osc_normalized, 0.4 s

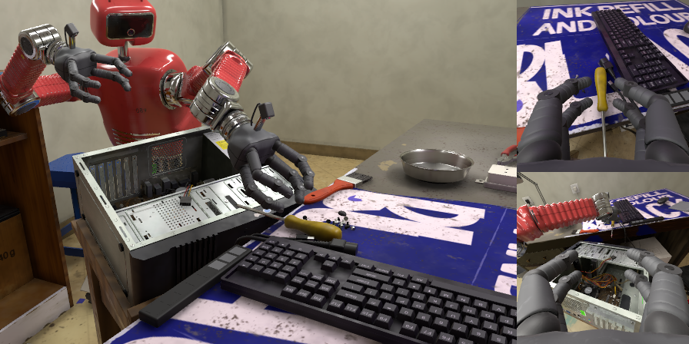R 612 331 952, 11 92 -37, 97 -18 -15, 70, tips 18 -43 146, 18 43 147, -18 43 147, -18 -43 147. L 739 797 813, 33 77 -54, 92 -40 0, 32, tips 18 24 146, 18 -24 147, -18 -24 147, -18 24 146. Camera 1417 1043 1104, -86 -39 -33, -41 91 -2

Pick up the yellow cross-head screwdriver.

[0.000, 0.000, 0.000, 0.000, 0.000, 0.000, -0.12, 0.000, 0.000, 0.000, 0.000, 0.000, 0.000, 0.000, 0.000, 0.000, 0.000, 0.000, 0.000, 0.008, 0.031, 0.000, -0.006, 0.005, -0.012, 0.49, 0.000, 0.000, 0.000, 0.000, 0.000, 0.000, 0.000, 0.000, 0.000, 0.000, 0.000, 0.000]
